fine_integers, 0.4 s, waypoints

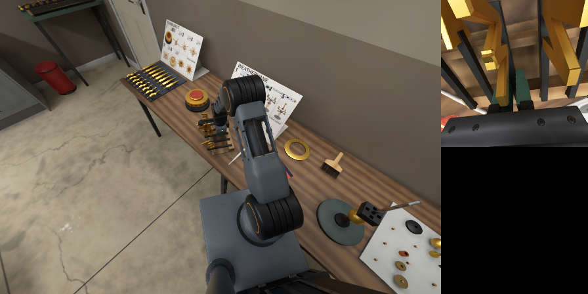R 553 31 50, 0 0 -100, 100 -1 0, 9. Base. Camera 8 151 786, 52 -12 -84, -22 -98 0
55311,3142,5039,-22351,-22077,-31,893,0,0,0

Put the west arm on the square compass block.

54680,2479,10270,-22389,-21732,187,0,31,0,-3
